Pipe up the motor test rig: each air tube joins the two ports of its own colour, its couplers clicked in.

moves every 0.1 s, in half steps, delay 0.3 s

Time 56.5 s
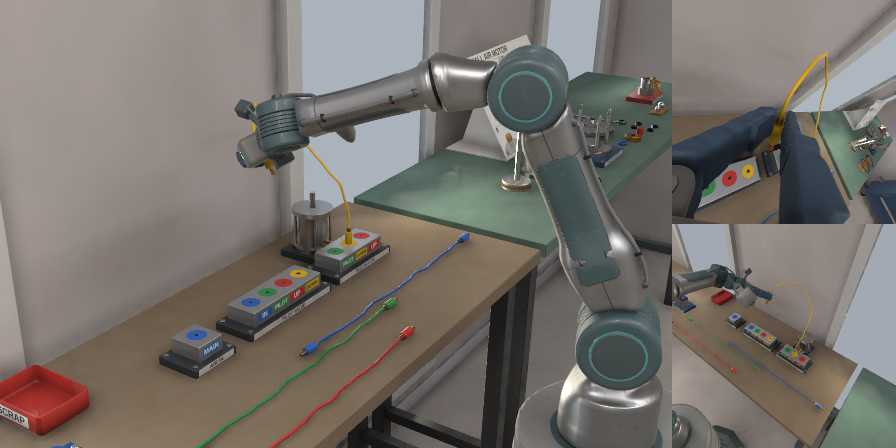C523 R467629643483547587587465536011e566577560

hold
hold
hold
hold
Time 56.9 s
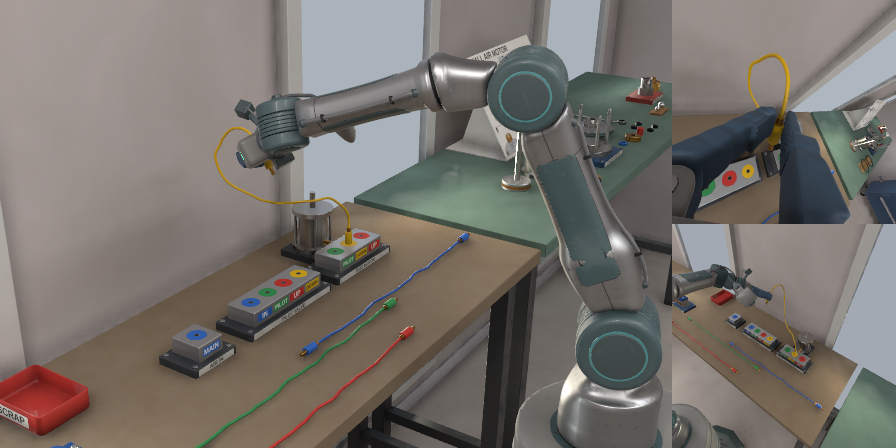C523 R467629643483547587587465536011e566577560

hold
hold
hold
hold
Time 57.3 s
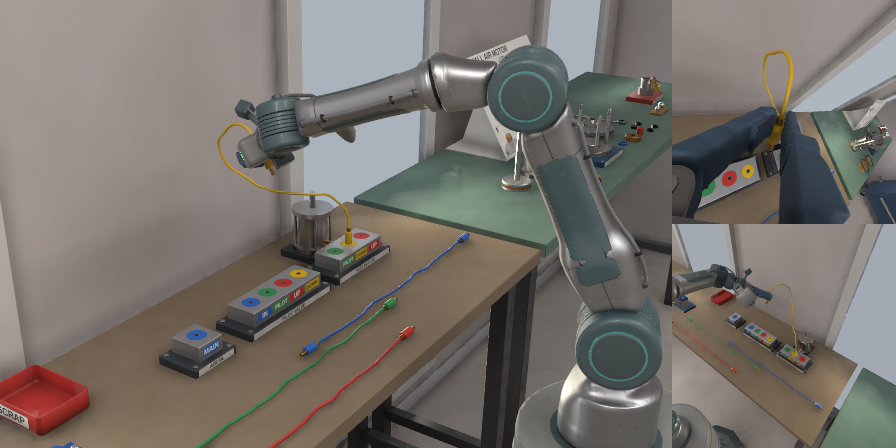C523 R467629643483547587587465536011e566577560

hold
hold
hold
R510516501497500494500
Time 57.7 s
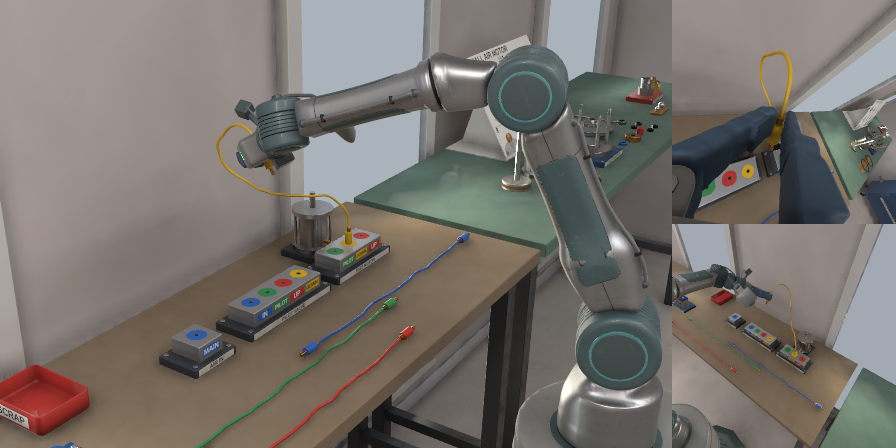C523 R467629643483547587587465536011e566577560

R520536501499502492500
R535562503503508494500
R543578502512514498500
R543586504524518511500
R539582505536516523500
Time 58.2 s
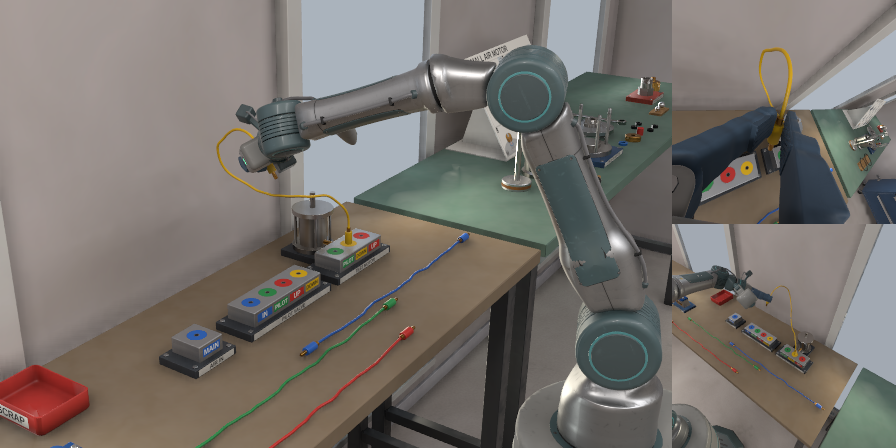C523 R469634643485548587586462535011e566577561

R533572503539508535500
R524564501538498541500
R520560501531488546500
R516562500525480549500
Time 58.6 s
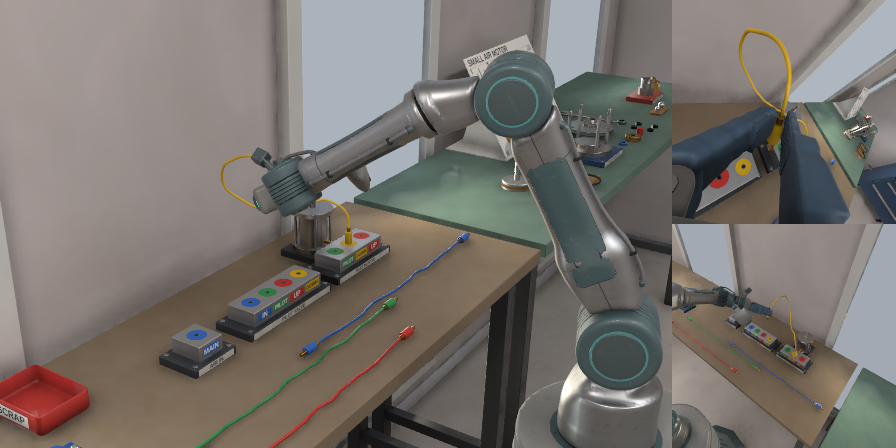C523 R477651644491530595592466519011e559580562

R512564500514478542500
R508564499506482529500
R506550499500490512500
R506534497
